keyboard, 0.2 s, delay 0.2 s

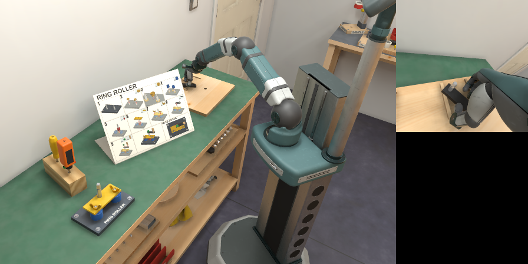R 7 1099 1814, -20 97 -13, -20 9 98, 20, tips 16 22 106, 17 72 108, 6 43 75. Base. Camera 1133, 4 62 79, 100 -7 0

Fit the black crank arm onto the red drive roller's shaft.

> f3
